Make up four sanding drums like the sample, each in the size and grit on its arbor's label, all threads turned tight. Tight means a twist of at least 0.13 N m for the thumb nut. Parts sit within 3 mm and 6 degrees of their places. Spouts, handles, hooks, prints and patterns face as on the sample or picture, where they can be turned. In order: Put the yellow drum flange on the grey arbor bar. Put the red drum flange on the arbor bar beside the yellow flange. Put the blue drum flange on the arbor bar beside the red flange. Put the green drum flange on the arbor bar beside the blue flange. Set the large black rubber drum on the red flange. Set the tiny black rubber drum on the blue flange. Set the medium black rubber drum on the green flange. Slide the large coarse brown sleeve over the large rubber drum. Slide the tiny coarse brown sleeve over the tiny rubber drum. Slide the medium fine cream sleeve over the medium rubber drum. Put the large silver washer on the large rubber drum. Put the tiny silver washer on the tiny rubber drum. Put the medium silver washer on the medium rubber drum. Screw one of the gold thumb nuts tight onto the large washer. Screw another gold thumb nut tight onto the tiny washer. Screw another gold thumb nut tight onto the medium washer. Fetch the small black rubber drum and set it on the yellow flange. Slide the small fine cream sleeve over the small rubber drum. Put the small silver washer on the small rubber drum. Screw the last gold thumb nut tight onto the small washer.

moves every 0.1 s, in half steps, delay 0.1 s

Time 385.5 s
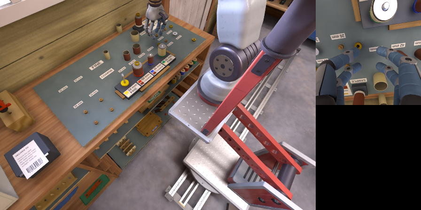C560 R498629440500600499431499428031t518476647i518523647m482523646r482477647e535495390

R505530522502452499500
R502522509502472499500
R500514503501488502500
R500506500501496502500
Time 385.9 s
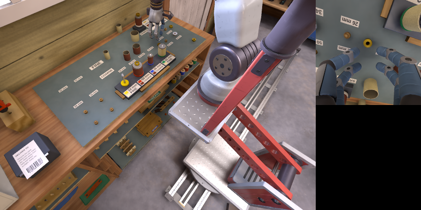C560 R499635445501600499462499408031t518476647i518523647m482523646r482477647e533499397

hold
hold
R502512499
R502526499
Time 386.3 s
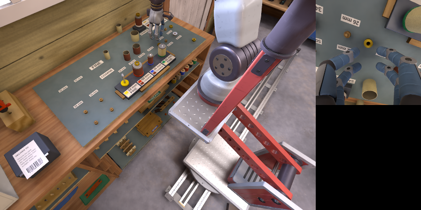C560 R499636445500600499464499407031t518476647i518523647m482523646r482477647e533499397

R500540500
R500542500
R500540500
R500532500
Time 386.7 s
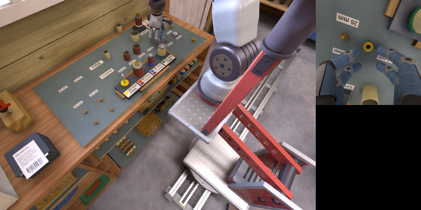C560 R499643445500600499464499407031t518476647i518523647m482523646r482477647e530503401

R500522500
R500512500
hold
R500502500
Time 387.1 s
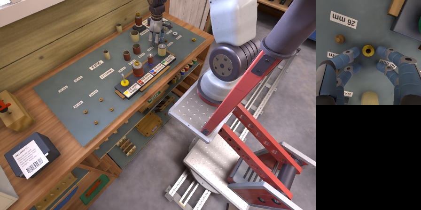C560 R499648445500600499464499407031t518476647i518523647m482523646r482477647e528506404

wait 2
Rt500503500i500496500m500497500r500504500
Rt500507500i500493500m500494500r500507500
Rt500510500i500490500m500490500r500511500
Ri500495500m500490500r500506500
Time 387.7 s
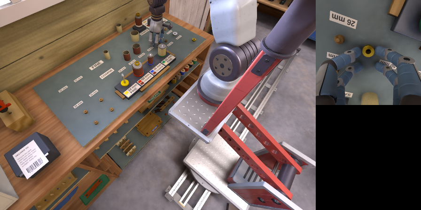C560 R499648445500600499464499407022t518481647i518519647m482520646r482481647e528506404

Rt501500500i500499500m500495500r500506500
Rt501502499i500497499r500501499
Rt500507497i500489496m500494497r500508497
Rt500513495i500482493m500487494r500514493
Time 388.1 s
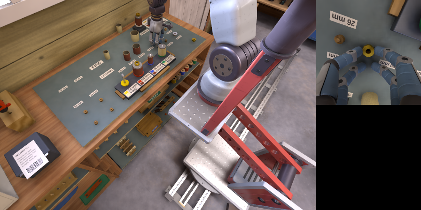C560 R499648445500600499464499407020t519483647i518518647m482513646r482488646e528506404

Rt500516493i500477490m500483491r500518491
Rm500488494r500513494
R499494498t500515494
R499484498
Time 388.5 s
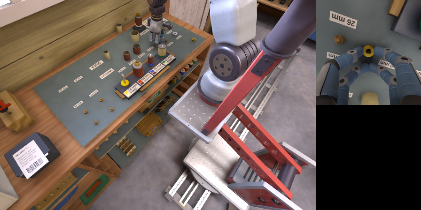C560 R499648445500600499464499407017t519485646i518517647m482506643r482495643e528506404

R499468496500494500500
R499450490500480500500
R495436475500466500500
R491428458499454498500
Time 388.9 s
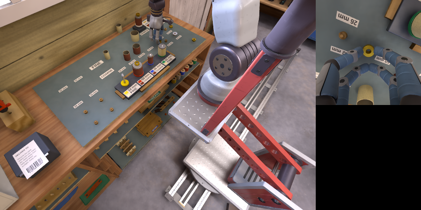C560 R499640444500600499473499404017t519485646i518517647m482506643r482495643e530502400

R487430438499446498500
R485440424500444500500
R483454415500444500500
R482464411500444500500
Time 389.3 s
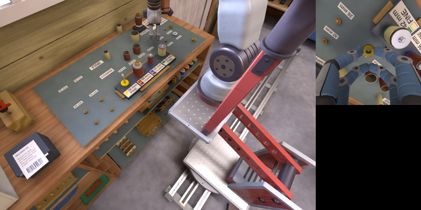C560 R496626430500600500511500401017t519485646i518517647m482506643r482495643e535493385

R479470408499444498500
R481476406497444500500
R480482409497446500500
R484488416498450501500
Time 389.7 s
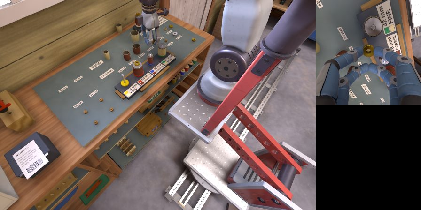C560 R492621410501600500551499414017t519485646i518517647m482506643r482495643e539488372

R486498431500460500500
R488508449500470500500i501478490
R493514470497480500500i501478490
R498514486497490500500i501478490
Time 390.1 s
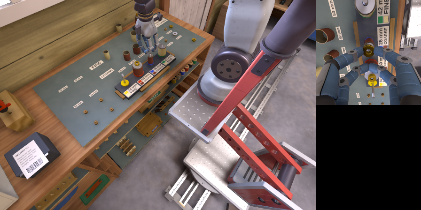C560 R489621397501600500572499431017t519484646i518517647m482506643r482495643e541486365

R499510496500496500500i502478491
Ri502478491
Ri502478491
Ri502478491
Ri502478491
R498502501i502478491
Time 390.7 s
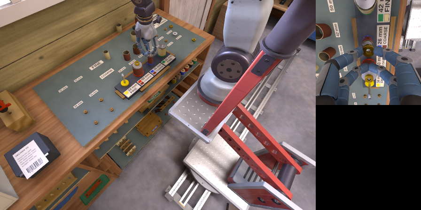C560 R489622396501600500574499433017t519484647i518517647m482506643r482495643e539487365

R498504501i502478491
R498508501i502478491
R498510501i502478491
R498510501i502478491
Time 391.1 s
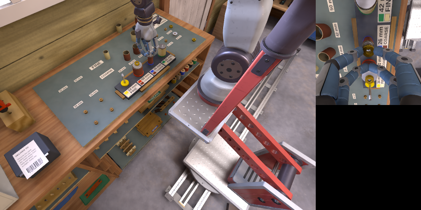C560 R489624396501600500574499433017t519484647i518517647m482506643r482495643e538487366

R500510500i502478491
R500508500i502478491
R500504500i502478491
Ri502478491
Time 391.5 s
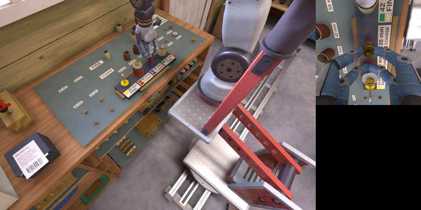C560 R489625396501600500574499433017t519485646i518517647m482506643r482495643e537488367

Ri503478491
Ri503478491
R497502503498526501500t500507497i501488496m500495498r500506497
R494502508500570500500t500501500i500499500m500499500r500501500
R492502515500602500500t500501500i500499500m500499500r500501500
R494502518500614500500t500501500i500499500m500499500r500501500
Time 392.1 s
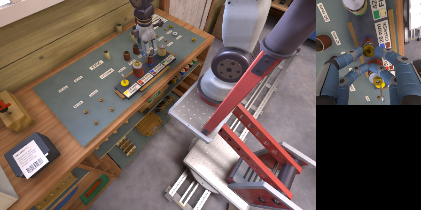C560 R488625397501600500549499413019t518483647i518518647m482507644r482494644e536488367

R497502518500618500500m500499499r500501499
R501502517500616500500
R506502516500616500500
R510500515500616500500t500502499
